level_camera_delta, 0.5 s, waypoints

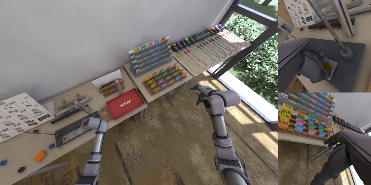R 400 599 277, 0 100 0, 0 0 100, 96, tips 15 -12 123, 26 105 124, 5 106 125, -16 106 122, -40 102 103. L -409 837 124, 0 100 0, 99 0 -12, 18, tips 16 -30 123, 22 -63 124, 5 -64 125, -11 -40 61, -27 -37 56. Base. Head 0 63. Camera 885, 0 89 45, 100 0 0

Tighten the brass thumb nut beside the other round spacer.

R499500500t500500500 L500500499500625500485t500483495i499507498m500510496r500499496l500499496 B500500500
